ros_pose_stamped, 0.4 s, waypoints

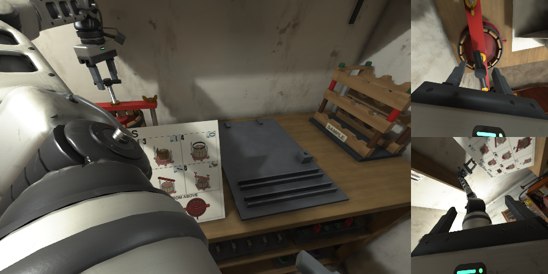R 169 60 273, -25 96 11, -50 -3 -86, 110. L 120 740 311, 0 1 -100, -74 -67 -1, 60. Base. Head 57 38. Camera 87 73 524, 43 66 -61, 84 -54 0
right_pose: {position: {x: 0.1690, y: 0.0604, z: 0.2733}, orientation: {x: -0.662, y: 0.089, z: 0.280, w: 0.690}}
right_gripper: {position: 0.1100}
left_pose: {position: {x: 0.1201, y: 0.7399, z: 0.3109}, orientation: {x: -0.914, y: 0.405, z: 0.000, w: 0.005}}
left_gripper: {position: 0.0596}
base: {forward: 0.0000, left: 0.0000, turn_left: 0.000}
head: {pan: 0.999, tilt: 0.661}

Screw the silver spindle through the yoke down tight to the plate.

right_pose: {position: {x: 0.1687, y: 0.0606, z: 0.2733}, orientation: {x: -0.662, y: 0.089, z: 0.280, w: 0.690}}
left_pose: {position: {x: 0.1632, y: 0.6310, z: 0.3306}, orientation: {x: -0.914, y: 0.407, z: 0.000, w: 0.005}}
left_gripper: {position: 0.0601}
base: {forward: 0.0000, left: -0.0001, turn_left: 0.000}
